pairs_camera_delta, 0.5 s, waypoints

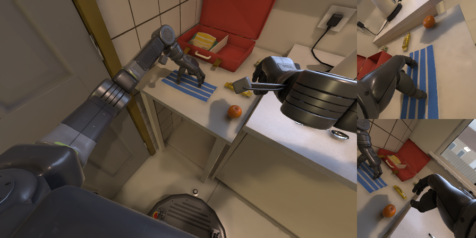R 230 -99 424, 11 18 98, 18 -97 15, 20, tips 15 29 124, 23 64 125, 6 65 125, -10 40 66, -21 39 60. L 51 -167 682, 4 57 82, -99 -11 12, 85, tips 14 4 125, 24 -97 126, 6 -97 125, -10 -40 66, -22 -39 59. Base. Head 19 50. Camera 1320, -3 -57 -82

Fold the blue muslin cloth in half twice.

R: position x=+0 y=+0 z=+0 grip=-1 thumb thumb_x=+0 thumb_y=+0 thumb_z=+0 index index_x=+0 index_y=+0 index_z=+0 middle middle_x=+0 middle_y=+0 middle_z=+0 ring ring_x=+0 ring_y=+0 ring_z=+0 little little_x=+0 little_y=+0 little_z=+0 | L: position x=-1 y=+2 z=+0 rotation rx=-0.4 ry=-6.9 rz=-9.6 grip=-1 thumb thumb_x=+2 thumb_y=-1 thumb_z=+0 index index_x=+0 index_y=+0 index_z=+0 middle middle_x=+0 middle_y=+0 middle_z=+0 ring ring_x=+0 ring_y=+0 ring_z=+0 little little_x=+0 little_y=+0 little_z=+0 | base forward=+0 left=+0 turn_left=+0.0 | head pan=+0.0 tilt=-0.1
